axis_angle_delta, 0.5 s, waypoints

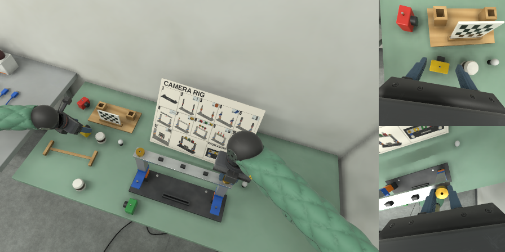R 601 -397 239, 0 0 -100, -5 -100 0, 28. L 714 237 60, 48 -14 -87, -27 -96 0, 72. Base. Camera 271 -311 978, 54 10 -83, 29 -95 8

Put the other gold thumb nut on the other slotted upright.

right position: 0.0 0.1 0.0; rotation: 0.00 0.00 -1.00 60.3; gripper: 1.8
left position: 0.0 0.0 0.0
base: 0.0 0.0 0.0
